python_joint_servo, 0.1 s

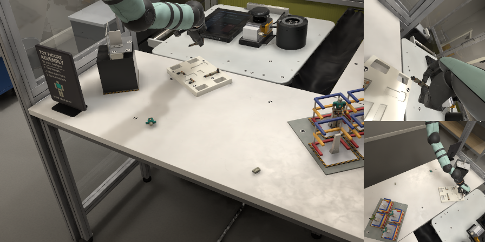R joints 4 25 51 -27 -32 -36, 620 67 111, 31 -15 -94, 64 76 9, 0, tips 16 35 108, 22 55 109, 5 45 63, -12 43 56, -28 39 52. Torso joints 490. Base. Camera -649 -757 847, 65 48 -59, 55 -83 -8
arm.servo_j([0.067, 0.438, 0.895, -0.466, -0.559, -0.630])
arm.gripper.move(0.000)
arm.move_thumb(0.016, 0.035, 0.108)
arm.move_index(0.022, 0.055, 0.109)
arm.move_middle(0.005, 0.045, 0.063)
arm.move_ring(-0.012, 0.043, 0.056)
arm.move_little(-0.028, 0.039, 0.052)
torso.move(0.490)
base.move(0.000, 0.000, 0.000)

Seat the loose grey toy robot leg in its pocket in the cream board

arm.servo_j([0.067, 0.436, 0.906, -0.469, -0.566, -0.626])
arm.move_thumb(0.017, 0.041, 0.106)
arm.move_index(0.022, 0.050, 0.106)
arm.move_little(-0.027, 0.039, 0.052)
torso.move(0.464)
